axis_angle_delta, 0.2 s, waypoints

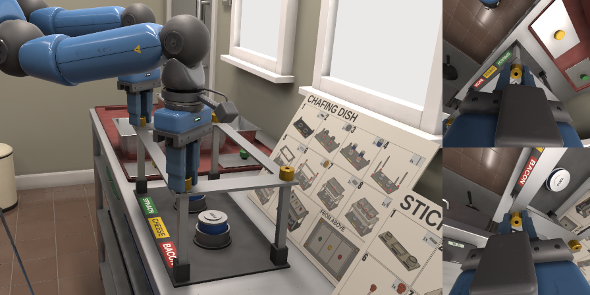R 493 -581 193, 0 0 -100, 78 63 0, 25. L 495 -202 194, 0 0 -100, 81 58 0, 26. Base. Camera 297 -1256 490, 34 88 -32, 94 -35 4

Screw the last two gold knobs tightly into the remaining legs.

right position: 0.1 0.0 0.0; rotation: 0.00 0.00 -1.00 16.5; gripper: 1.4
left position: 0.0 0.0 0.0; rotation: 0.00 0.00 -1.00 16.5; gripper: 1.4
base: 0.0 0.0 0.0
